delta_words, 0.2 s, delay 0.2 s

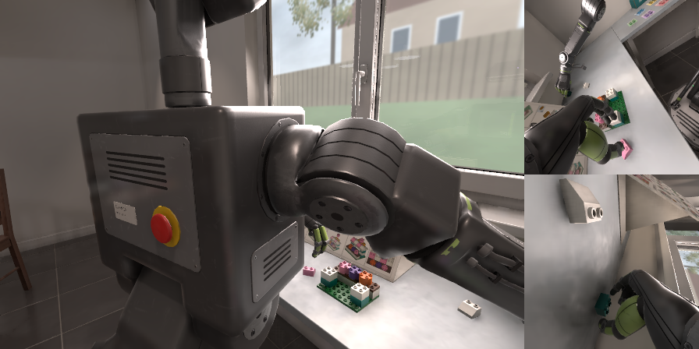R 621 448 618, 67 64 37, -50 1 87, 31, tips 15 15 124, 15 78 126, 6 44 75, -10 40 66, -22 39 59. L 115 375 691, 0 100 0, -76 0 66, 41, tips 14 -19 124, 24 -75 126, 7 -74 125, -10 -40 66, -21 -39 59. Base. Camera 1234, -1 22 97, 100 3 0

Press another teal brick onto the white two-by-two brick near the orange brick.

R down 8 close 12t500508500i500488500m500500500r500500499l501500501 L close 1t500501500i500500500m500500500r500500500l500500500 B500500500
